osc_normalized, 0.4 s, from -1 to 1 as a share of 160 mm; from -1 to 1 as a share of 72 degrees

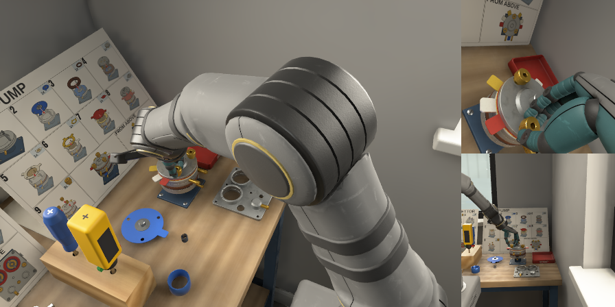R 478 -204 107, -1 0 -100, 39 -92 -1, 12, tips 14 26 104, 20 50 105, 6 51 105. Base. Camera 143 204 638, 33 -64 -69, -90 -43 -3

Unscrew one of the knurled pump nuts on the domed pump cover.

[-0.002, 0.001, -0.006, 0.004, -0.002, 0.430, 1.00, -0.009, 0.003, 0.000, 0.000, 0.000, 0.000, 0.000, 0.000, 0.000, 0.000, 0.000, 0.000]
